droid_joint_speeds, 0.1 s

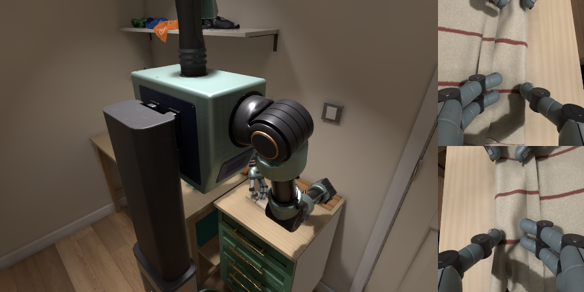R joints 16 -4 61 35 -89 7, 446 -58 33, -19 62 -76, 95 -8 -30, 21, tips 0 -20 145, 12 18 147, -12 18 147. L joints 25 -5 50 27 -93 1, 456 73 33, -31 -51 -80, -94 7 32, 22, tips 0 19 146, 12 -18 147, -12 -21 147. Torso joints 844. Base. Camera -306 -472 816, 60 65 -48, 72 -69 -3

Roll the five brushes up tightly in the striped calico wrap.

[-0.26, -0.02, 0.41, -0.04, 0.15, -0.15, 0.83, 0.000, 0.000, 0.000, 0.000, 0.000, 0.000, 0.000, 0.000, 0.000, -0.36, 0.01, 0.63, 0.05, 0.06, -0.11, 0.79, 0.000, 0.000, 0.000, 0.000, 0.000, 0.000, 0.000, 0.000, 0.000, 0.000, 0.000, 0.000, 0.00]
